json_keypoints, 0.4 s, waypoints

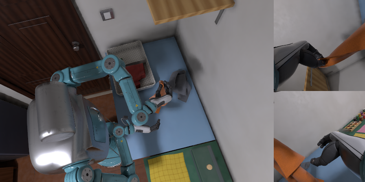R 451 -61 1067, 79 52 -34, 55 -84 0, 55, tips 15 12 124, 21 82 126, 4 82 125. L 542 40 1276, 39 90 -17, -92 39 -5, 0, tips 16 -36 126, 22 -50 125, 6 -51 126. Base. Camera 358 -256 2044, 5 37 -93, 95 -32 -7
{"right": {"points": [356.2, -122.4, 1107.7, 430.0, -29.2, 1066.8, 471.1, -92.0, 1066.8], "thumb": [15.2, 12.0, 124.4], "index": [21.4, 82.2, 125.6], "middle": [4.2, 81.9, 125.4]}, "left": {"points": [494.8, -67.9, 1296.8, 532.8, 44.4, 1275.4, 551.1, 36.6, 1276.4], "thumb": [16.2, -36.1, 125.6], "index": [22.2, -49.7, 125.5], "middle": [6.0, -50.8, 126.2]}, "base": [0.0, 0.0, 0.000]}

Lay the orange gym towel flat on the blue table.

{"right": {"points": [345.2, -104.3, 1111.7, 427.2, -17.9, 1071.2, 462.6, -84.3, 1071.2], "thumb": [15.2, 12.1, 124.4], "index": [20.7, 81.9, 125.5], "middle": [4.2, 82.1, 125.4]}, "left": {"points": [506.7, -80.2, 1285.8, 535.1, 36.6, 1279.4, 554.1, 30.4, 1280.2], "thumb": [18.0, -67.2, 111.9], "index": [18.6, -30.1, 115.5], "middle": [5.1, -40.1, 120.4]}, "base": [-0.1, 0.0, 0.000]}
